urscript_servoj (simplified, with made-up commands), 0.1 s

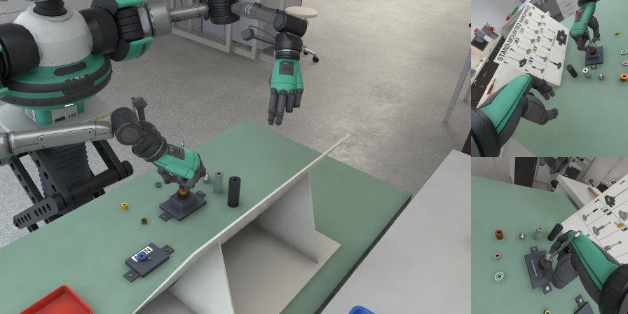R joints 89 40 -85 103 -97 51 -161, 503 12 67, -14 17 -98, 67 74 3, 4, tips 18 33 106, 18 58 107, 6 45 62, -10 43 56, -22 42 51. L joints 119 63 -103 88 119 -63 -34, 565 263 175, 0 -1 -100, -58 81 -1, 27, tips 15 -26 124, 24 -68 126, 7 -67 125, -10 -40 66, -22 -39 60. Torso joints 220. Base. Camera 1066 -528 656, -51 66 -55, 76 64 6
right: servoj([1.5594, 0.6923, -1.4755, 1.7946, -1.6901, 0.8855, -2.8104])
right: rq_move(245)
right: set_thumb([0.018, 0.033, 0.106])
right: set_index([0.018, 0.058, 0.107])
right: set_middle([0.006, 0.045, 0.062])
right: set_ring([-0.010, 0.043, 0.056])
right: set_little([-0.022, 0.042, 0.051])
left: servoj([2.0693, 1.0922, -1.7925, 1.5304, 2.0711, -1.1015, -0.5878])
left: rq_move(184)
left: set_thumb([0.015, -0.026, 0.124])
left: set_index([0.024, -0.068, 0.126])
left: set_middle([0.007, -0.067, 0.125])
left: set_ring([-0.010, -0.040, 0.066])
left: set_little([-0.022, -0.039, 0.060])
set_torso([0.220])
set_base([0.000, 0.000, 0.0000])

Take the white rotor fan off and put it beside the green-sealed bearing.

right: servoj([1.5743, 0.6914, -1.4672, 1.8029, -1.6904, 0.8990, -2.7882])
right: rq_move(255)
right: set_thumb([0.020, 0.049, 0.097])
right: set_index([0.022, 0.042, 0.097])
right: set_middle([0.006, 0.044, 0.063])
right: set_ring([-0.011, 0.043, 0.056])
right: set_little([-0.021, 0.041, 0.051])
left: servoj([2.0706, 1.0953, -1.7925, 1.5343, 2.0702, -1.1018, -0.5867])
left: set_thumb([0.015, -0.026, 0.125])
left: set_little([-0.021, -0.039, 0.060])
set_base([0.000, 0.000, 0.0001])
